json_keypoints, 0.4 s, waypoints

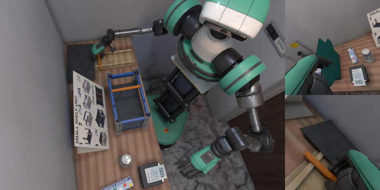R 352 -529 33, 0 0 -100, 98 -22 0, 23, tips 15 27 124, 21 66 126, 4 66 125, -12 67 122, -28 69 110. L 398 346 435, 0 0 -100, -100 0 0, 96, tips 15 12 123, 21 -106 124, 4 -106 125, -13 -107 122, -28 -104 102. Base. Camera 669 239 1228, -32 -27 -91, -80 58 10
{"right": {"points": [351.3, -529.6, 153.3, 330.4, -524.5, 33.3, 372.7, -534.0, 33.3], "thumb": [15.0, 27.5, 124.3], "index": [21.1, 65.9, 125.6], "middle": [4.3, 65.9, 125.0], "ring": [-12.4, 66.7, 121.9], "little": [-27.7, 68.7, 109.6]}, "left": {"points": [397.6, 346.2, 554.6, 339.5, 346.3, 434.6, 455.5, 346.2, 434.6], "thumb": [15.0, 12.0, 123.1], "index": [21.1, -105.7, 124.2], "middle": [4.0, -106.2, 125.3], "ring": [-12.6, -106.9, 121.5], "little": [-28.2, -104.4, 102.2]}, "base": [0.0, 0.0, 0.000]}

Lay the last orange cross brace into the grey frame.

{"right": {"points": [351.2, -529.7, 152.6, 334.9, -525.9, 32.6, 368.3, -533.3, 32.7], "thumb": [15.0, 32.5, 124.3], "index": [21.1, 59.9, 125.6], "middle": [4.3, 61.9, 125.0], "ring": [-12.4, 60.8, 121.9], "little": [-27.7, 62.7, 109.6]}, "left": {"points": [397.6, 346.4, 554.6, 339.5, 346.3, 434.6, 455.5, 346.3, 434.6]}, "base": [-0.1, 0.1, 0.000]}
